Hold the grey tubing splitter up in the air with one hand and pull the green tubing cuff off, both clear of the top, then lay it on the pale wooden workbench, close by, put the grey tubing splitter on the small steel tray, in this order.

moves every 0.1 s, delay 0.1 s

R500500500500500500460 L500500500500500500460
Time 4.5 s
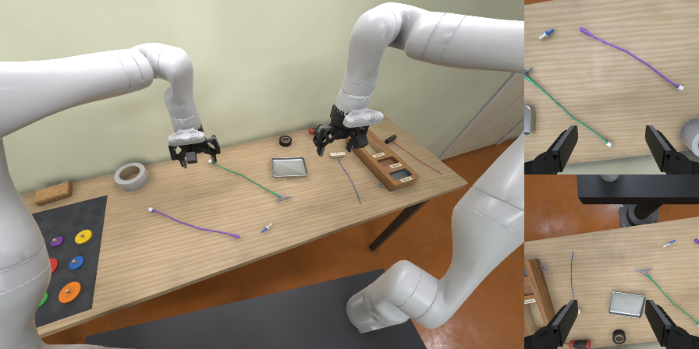C549 R554607364500600500402500481085e614526313 L449625369500600500402500481086e411529301

R498503500500503500460 L502500499500499499460
R495507500501507499460 L506501497500497498460
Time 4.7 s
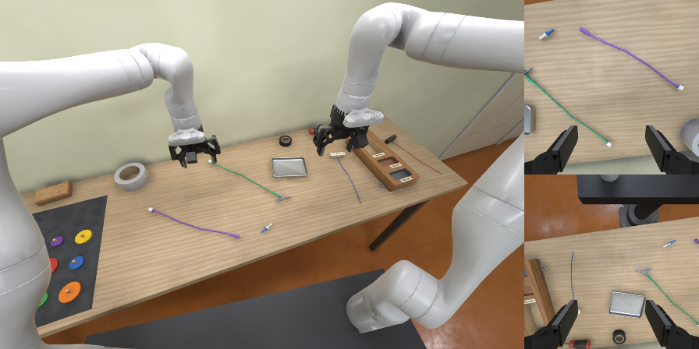C549 R554608365500600500402500483085e614526313 L449625368501600500402501480085e411529301

R492512500502511499500 L510502494500494498500
R489516500503515498460 L513503492499493497460
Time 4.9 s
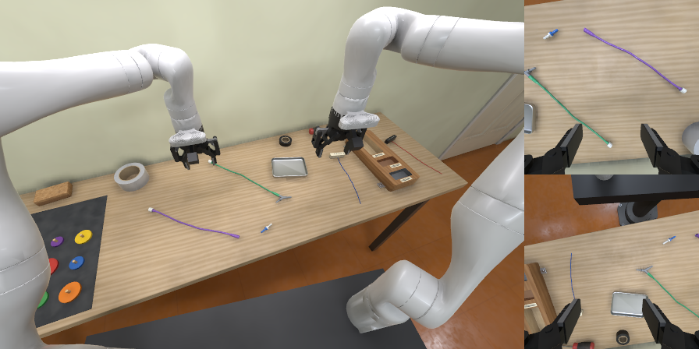C549 R552610365501600501400501491066e611525313 L451625367502600500403502476062e411528301

R489518500503517498466 L514503492499492496466
R487517500503518498500 L514503492499492496500
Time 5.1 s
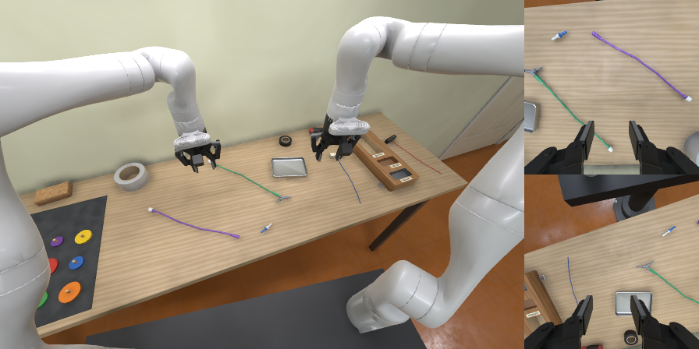C549 R549615365503600503400503504037e607523313 L454626365505600499405505470046e411528300

R489517501503518499500 L515503491499492496500
R488517500503518499500 L515503491500492496500
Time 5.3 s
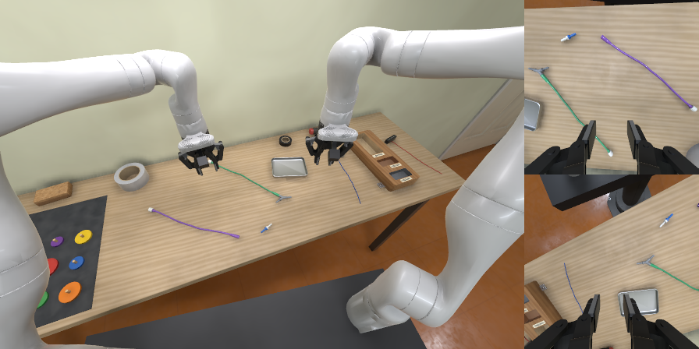C549 R547618365505600504402504518032e603522314 L458627363508600499407507464031e412527299

R490517500503518498500 L514503491500492496500
R489516500503517498500 L515503492499492495500
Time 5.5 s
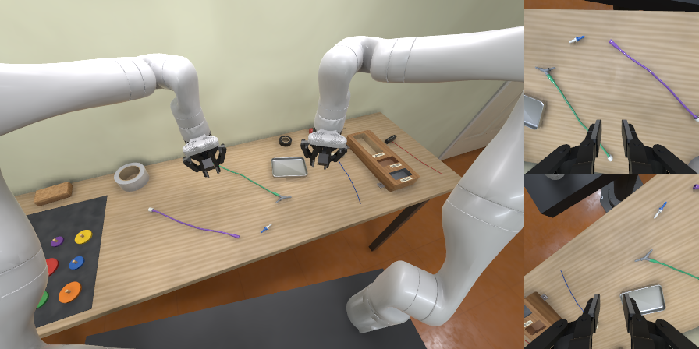C549 R544623365508600505406505532032e599521315 L461627361511599500410510458028e412526298

R489516501503517499500 L514503492499491495500
R489516501503518499500 L514503491499491496500
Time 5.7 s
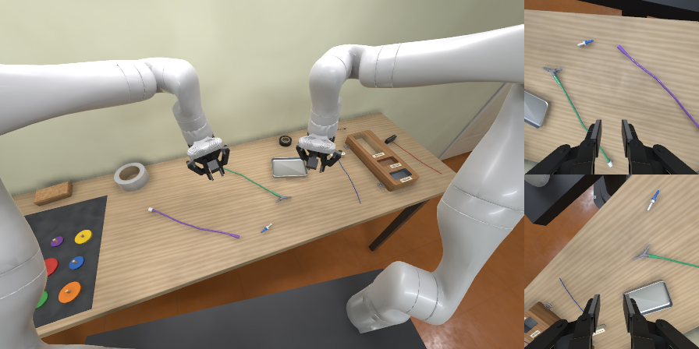C549 R542626365510599506411506545032e595521317 L464628360514599499413512452028e412526297

R490516500503518498500 L515503491500492496500
R489516500503517498500 L514503492500492496500
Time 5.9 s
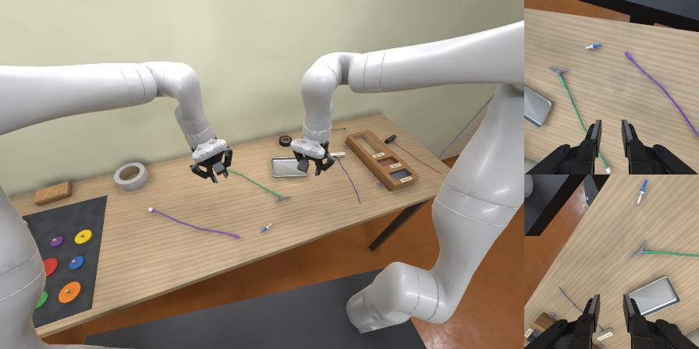C549 R540630365512599507418506557032e591522319 L467629358517599500417515446028e412525295

R489516500503518498500 L514502492499492496500
R489516500503518499500 L514503492499492495500
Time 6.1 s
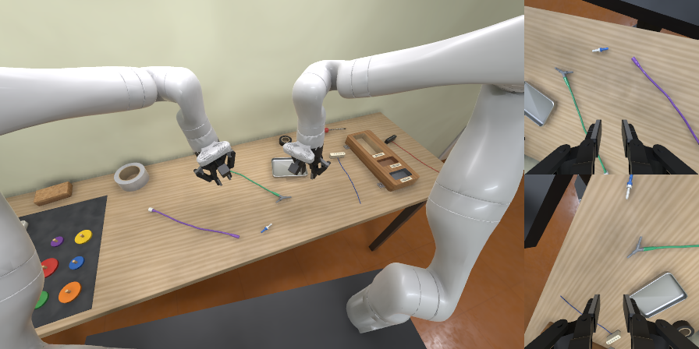C549 R537634365515599507427506568032e586522322 L470629356520598501421516441028e413524294

R489516500503517499500 L514503492500492495500
R490516500502517498500 L514502491500492496500
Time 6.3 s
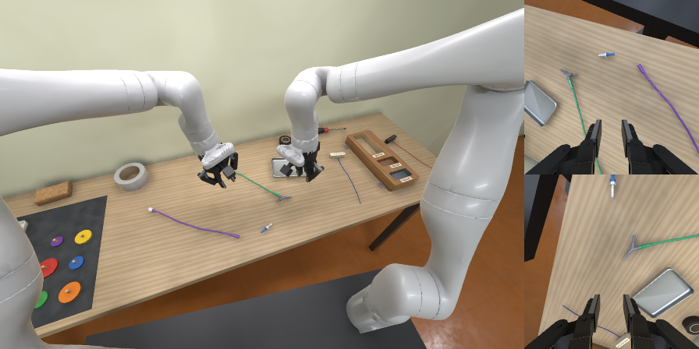C549 R535637365517598506437506578032e582523324 L474630354524597502426519436028e413523293

R489516500503518498500 L514502492499492496500
R489517500503518498500 L514503492499492496500
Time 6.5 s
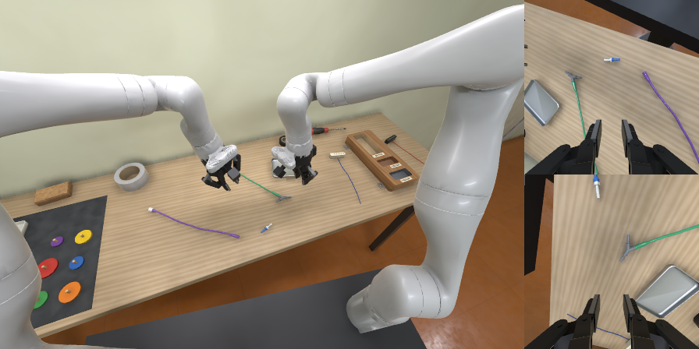C549 R533640365519598506446505584032e580524326 L476630352525597503429520433028e413523292

R488517500503517498500 L514504491499492496500
R489517501503517498500 L516502491500492495500
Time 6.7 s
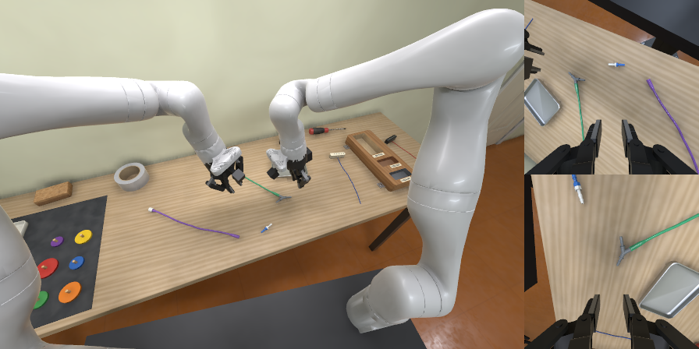C549 R530645365522598505462504592032e572527330 L480632350529596504435522427028e414522290

R487518500503518499500 L515503492500491496500
R488518500503518499500e481512514 L514503492499491496500
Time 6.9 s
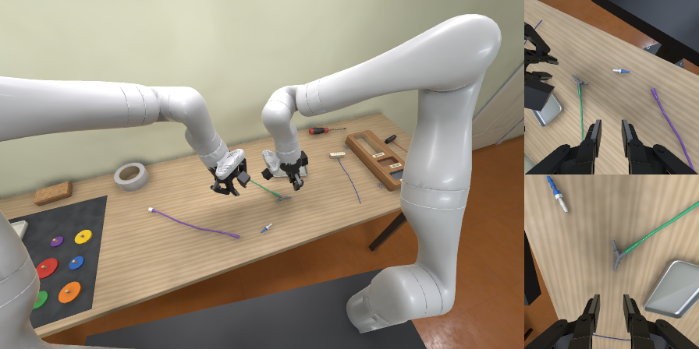C549 R528648366523597504471503596032e570528331 L482632349531595505440524424028e414521290

R490516500502515498500 L512503492499493496500
R491513500502512498500 L510501495500495497500
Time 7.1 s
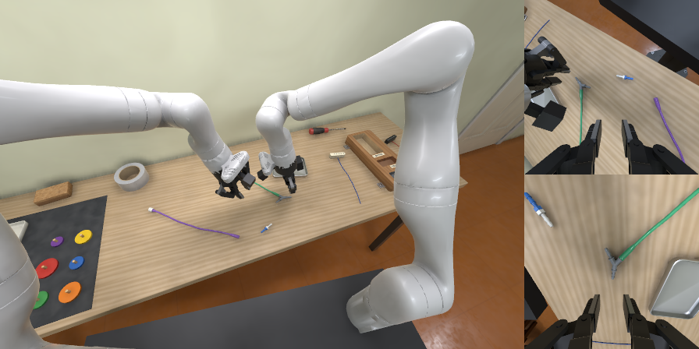C549 R525653365525597502487501599032e564531336 L486633347534594507447525419028e415521288

R494508500501507499500 L507500496500497498500
R498503500 L502500499
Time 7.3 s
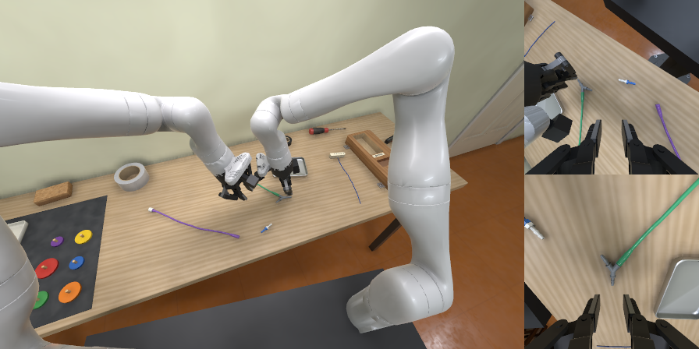C549 R523655365527596501494501600032e561533337 L488633346535593507449526418028e415520287

R500500500501500501500
hold
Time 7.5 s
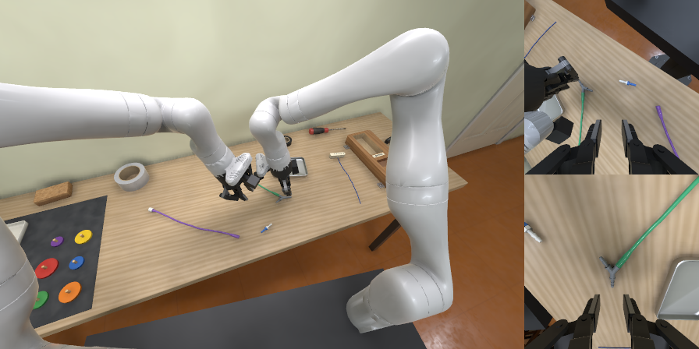C549 R523655365526596501494501600032e561533338 L488633346535593508449526418028e415520287

R500500501500500500500
R500507500
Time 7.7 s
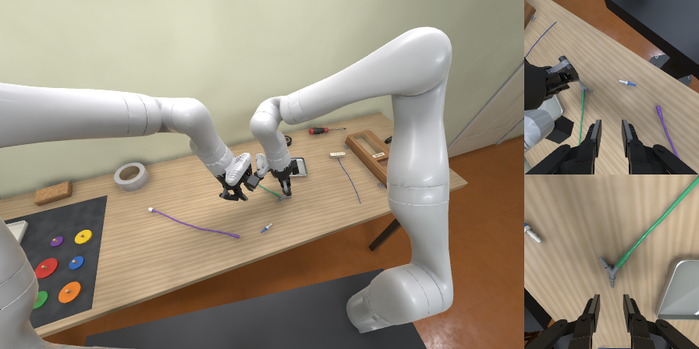C549 R523655366526597502494500600032e561533337 L488633346535593508449526418028e415520287

R500519500
R500524500
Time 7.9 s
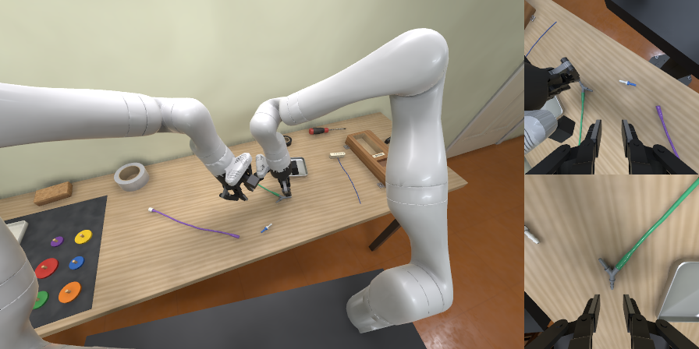C549 R523659366526597501494500600032e560534339 L488633346535593508449526418028e415520287

R500520500
R500514500
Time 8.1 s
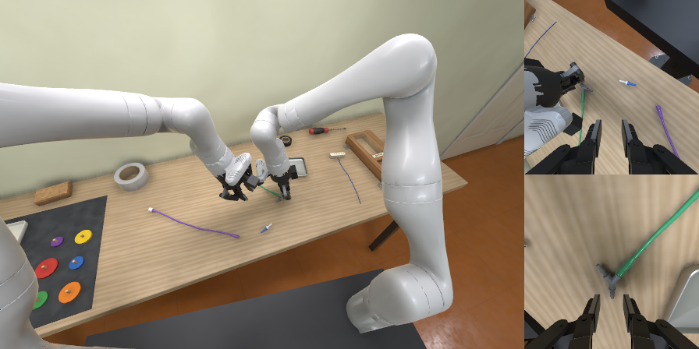C549 R523663366526597501494500600032e559536341 L488633346535593508449526418028e415520287

R500510500
R500505500
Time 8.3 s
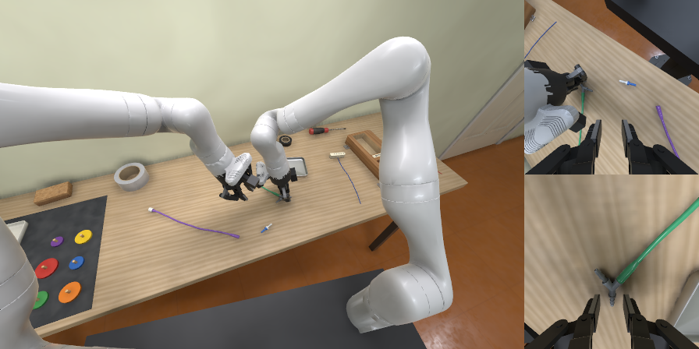C549 R523666366526597501494500600032e558538342 L488633346535593508449526418028e415520287

hold
hold
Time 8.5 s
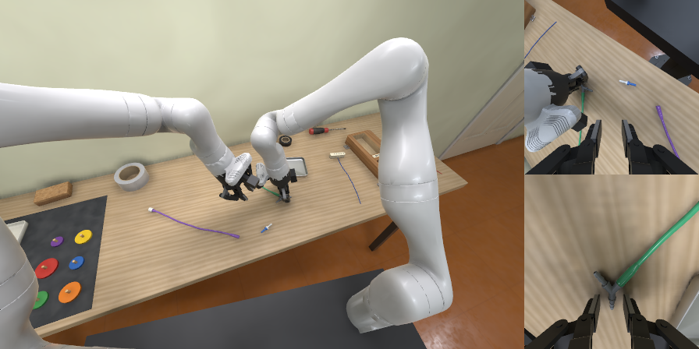C549 R523666366526597501494500600032e558538342 L488633346535593508449526418028e415520287

R500500500500501500468
hold
